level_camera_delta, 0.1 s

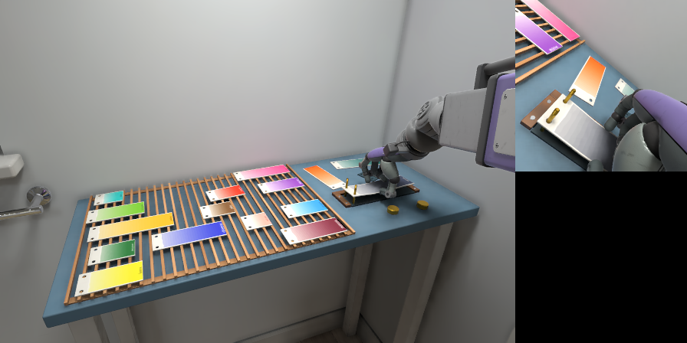R 270 376 643, -2 100 -1, -32 0 95, 19, tips 16 21 105, 17 75 105, 7 35 82, -8 31 74, -18 32 67. Base. Camera 396, 0 45 89, 100 1 0

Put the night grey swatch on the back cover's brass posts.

R500505501500500500498t500501499i500498499m500500500r500500499l501500500 B500500500
